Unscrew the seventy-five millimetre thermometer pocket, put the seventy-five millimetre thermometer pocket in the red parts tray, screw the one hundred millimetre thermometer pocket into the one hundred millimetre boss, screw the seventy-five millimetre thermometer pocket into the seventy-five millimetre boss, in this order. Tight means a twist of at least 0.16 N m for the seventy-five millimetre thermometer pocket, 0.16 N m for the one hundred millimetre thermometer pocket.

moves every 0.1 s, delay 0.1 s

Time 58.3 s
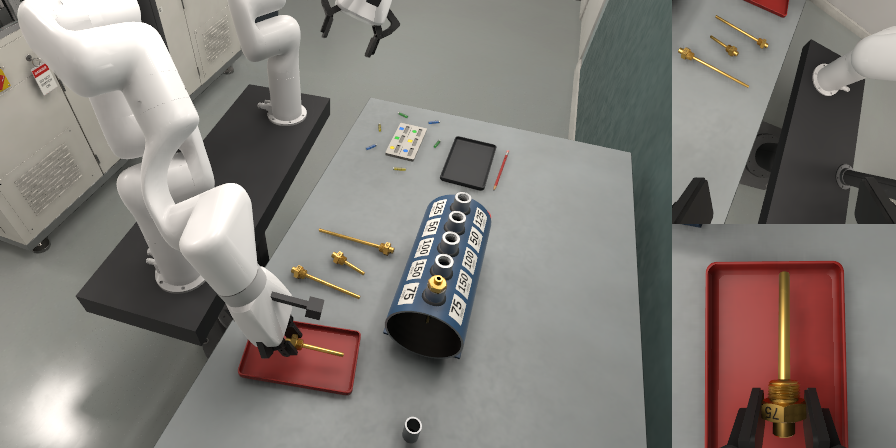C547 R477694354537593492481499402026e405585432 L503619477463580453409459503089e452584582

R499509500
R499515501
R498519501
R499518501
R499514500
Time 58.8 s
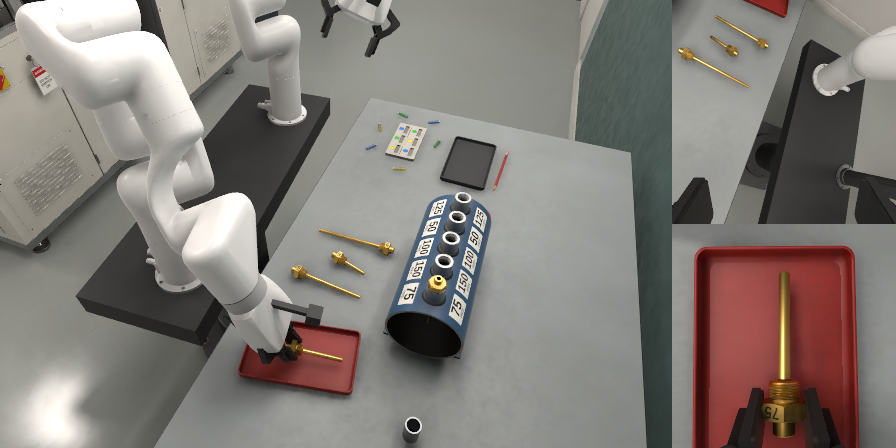C547 R476700354537593493482500402026e407584427 L503619477463580453409459503089e452584582

R500507500
R500503500
hold
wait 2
R500500500501500500524
hold
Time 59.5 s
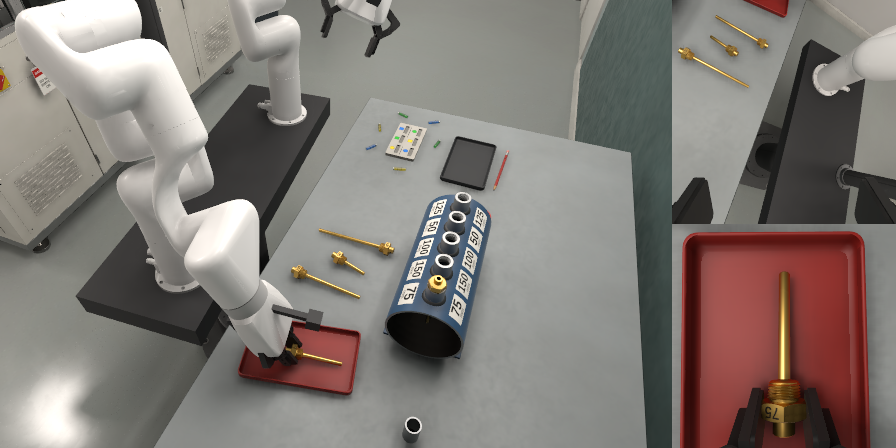C547 R476703354537593493481499402026e409583423 L503619477463580453409459503089e452584582

hold
hold
hold
hold
hold
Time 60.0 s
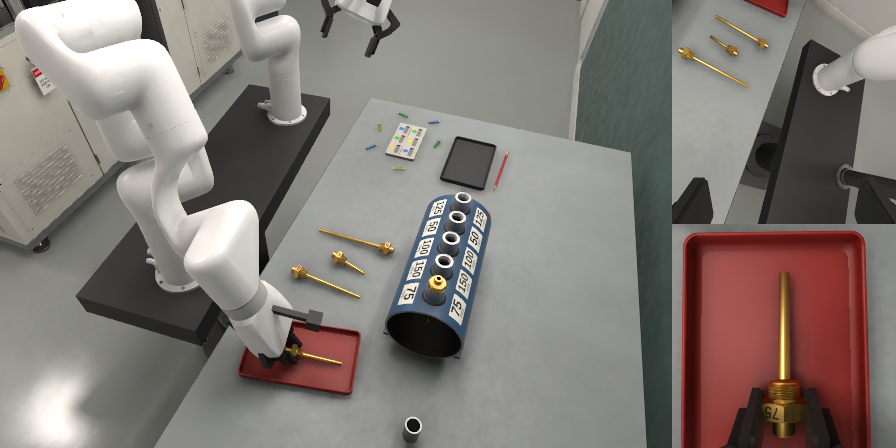C547 R476703354537593493481500402030e409583423 L503619477463580453409459503089e452584582

hold
hold
hold
R500494500
R501484500
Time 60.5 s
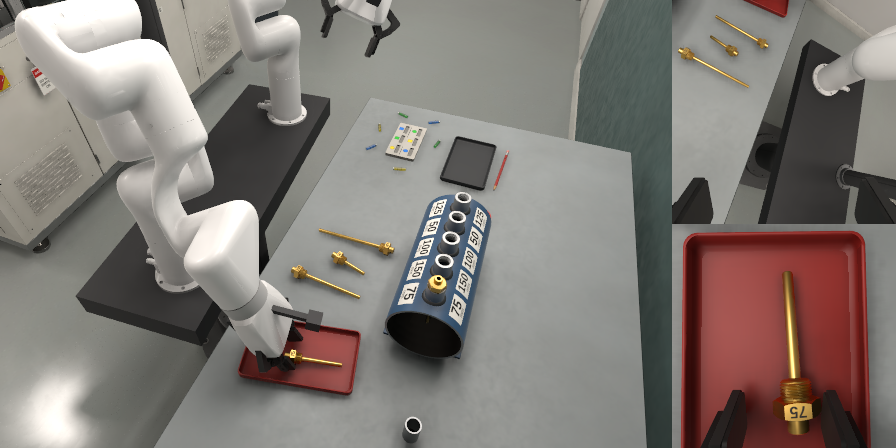C547 R476703354537593493481500402050e409583423 L503619477463580453409459503089e452584582

R501472500
R502462500501502500500
R506454500503506500500e491510537
R512452501505511501500
R520454502508519503500
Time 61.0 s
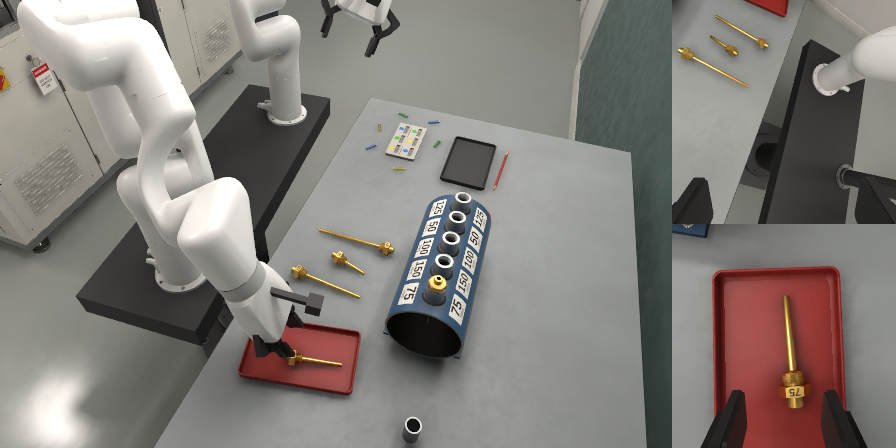C547 R478688354537592493478502403050e404586437 L503619477463580453409459503089e453584582

R528457504512528504500
R536463505514535504500
R540471505514539505500e524496491
R542478505514541505500
R543479506513542505500
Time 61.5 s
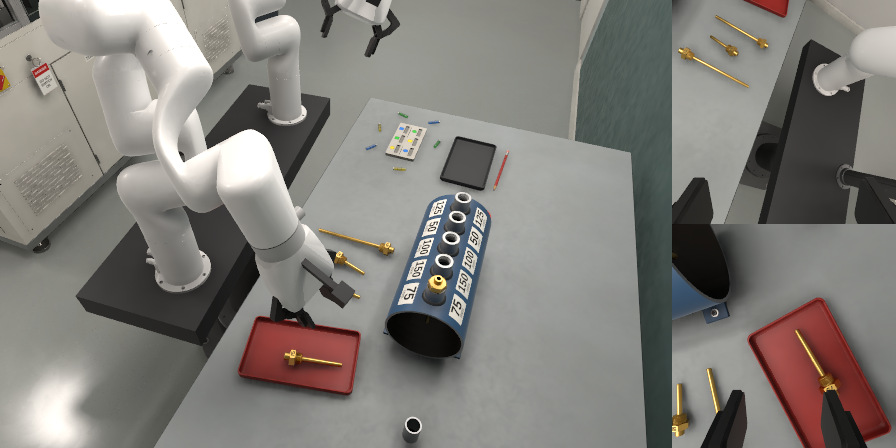C547 R492668356528596494433516427050e410587441 L502619477463580453409459503089e452584582

R542480506512543506500
R542480506510543506500
R540481505508541505500
R534484504506536505500e512497461
R531486504506532505500e505498448
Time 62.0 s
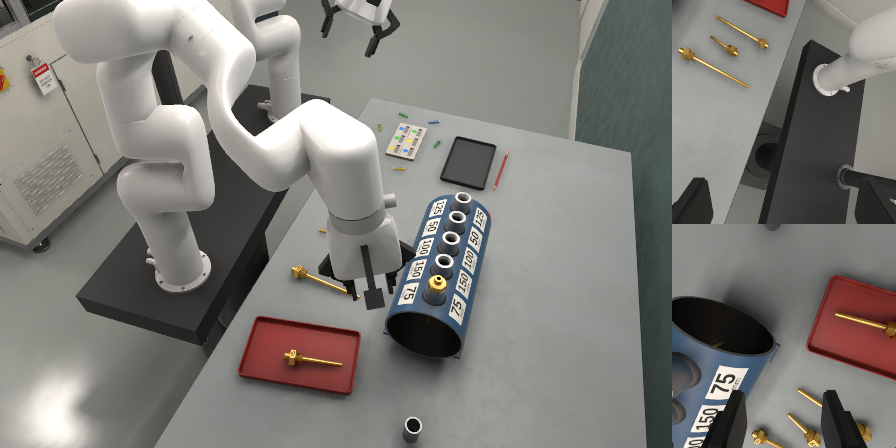C547 R514658359516599497401515496050e420585426 L503619477463580453409459503089e452584582

R530484505505531504500e497502428
R529482503503531503500e500509427
R530485503503531504500e515516440
R533489505503533506500e531521453
R534492504503535507500e541525464
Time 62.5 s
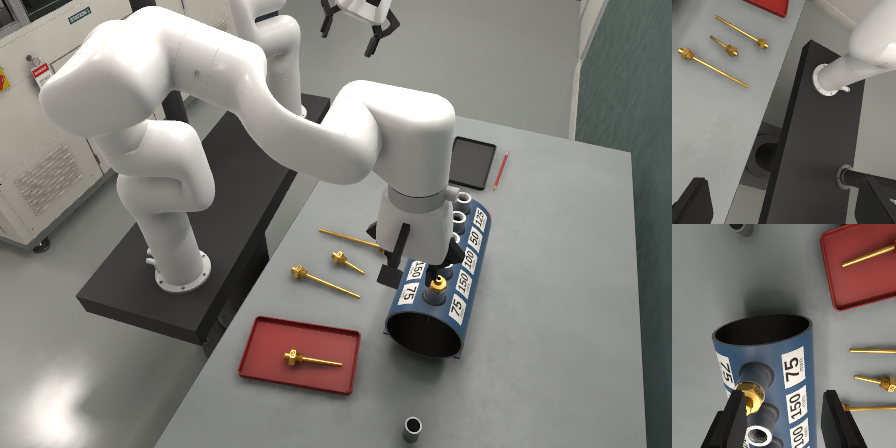C547 R529650361507600499414507550050e423587395 L503619477463580453409459503089e452584582

R526503505501526505500e533519480
R514514504500514503500
R504514502
hold
hold
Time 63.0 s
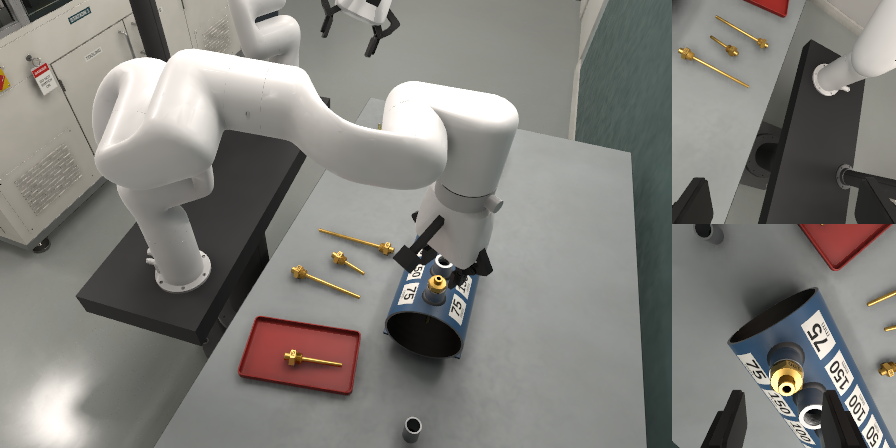C547 R539652362500600500438500578050e436595385 L503619477463580453409459503089e452584582

hold
hold
hold
hold
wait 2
R499509500500500500492
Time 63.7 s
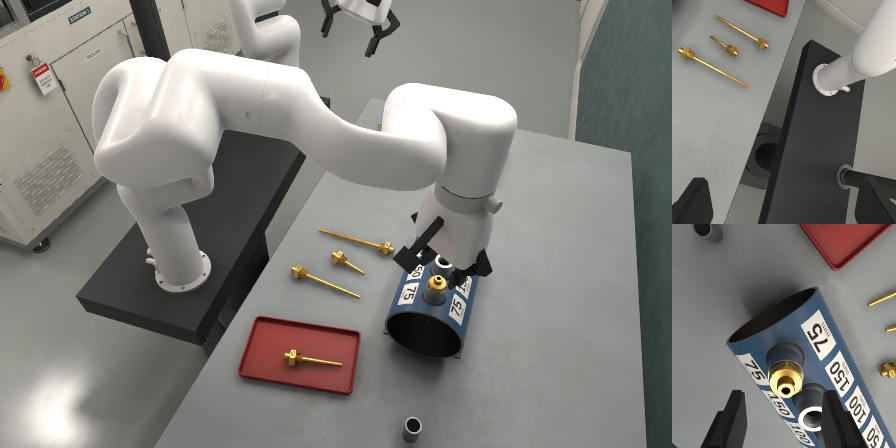C547 R539652362500600500437500578050e435595385 L503619477463580453409459503089e452584582

R498518500
R498523500
R500517500
R500510501
R500504501
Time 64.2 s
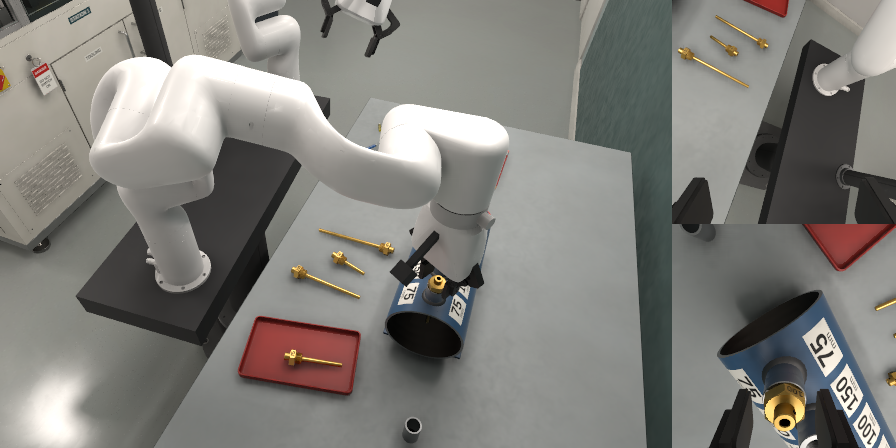C547 R539660362500600500437500578042e435595385 L503619477463580453409459503089e452584582

hold
hold
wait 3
R501500500
hold
hold
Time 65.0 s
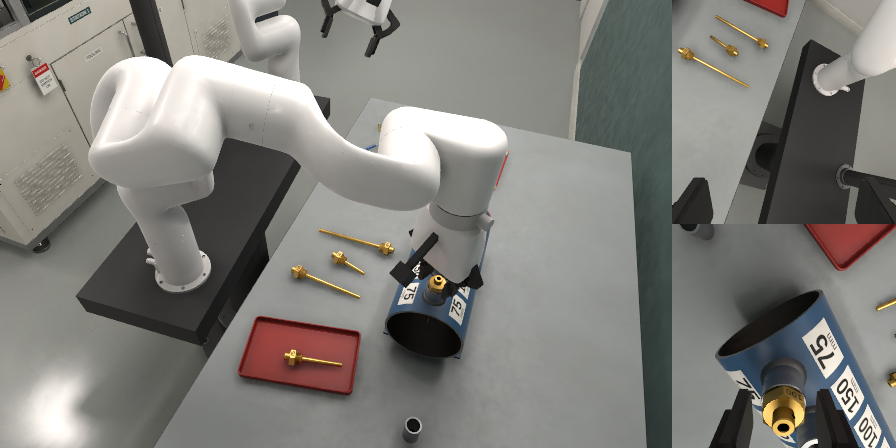C547 R539660362500600500437500578042e434595385 L503619477463580453409459503089e452584582

R500500500500501500500
hold
R500500500500500500460
R500500500500500500460
R500500500500500500460
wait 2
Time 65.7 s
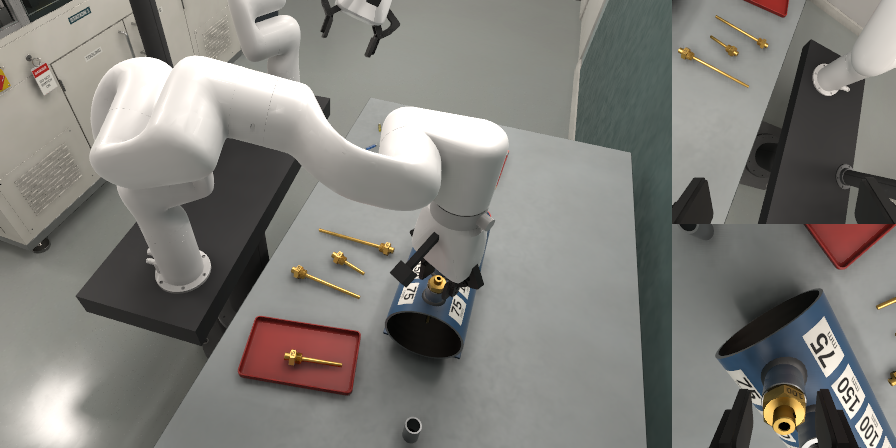C547 R539660363500600500438500579042e435595385 L503619477463580453409459503089e452584582

R500500500500500500460
hold
hold
R500500500500496500500
R500500500500476500500e498502494
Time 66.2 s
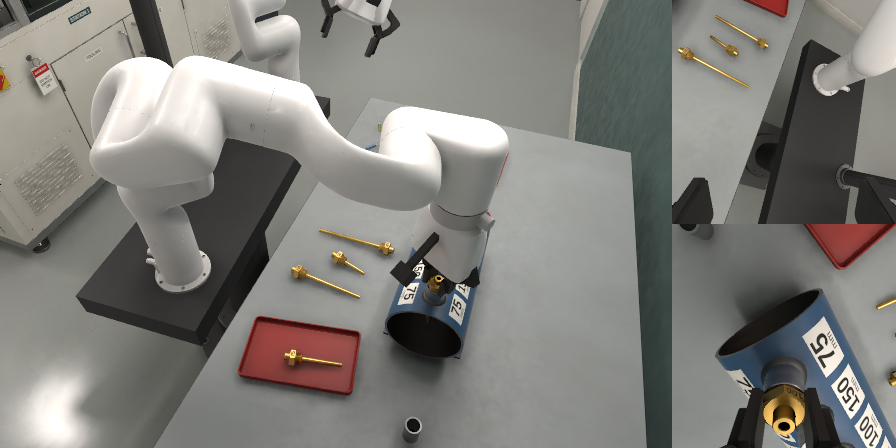C547 R539660363500600500438500578026e435595385 L503619477463580453409459503089e452584582

R500500500500453500500e497505489
R500500500500440500500e497506486
R500500500500438500500e497507486
R500500500500438500500e497507486
R500500500500438500500e498508486
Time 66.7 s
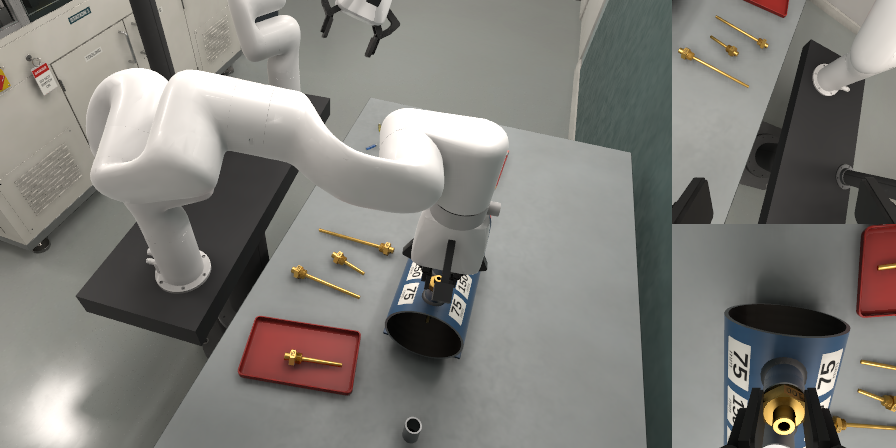C547 R539660363500600500401500514026e434597380 L503619477463580453409459503089e452584582

R500500500500439500500e498509485
R500500500500438500500e498510485
R500500500500438500500e499511485
R500500500500438500500e500511485
R500500500500439500500e501512486
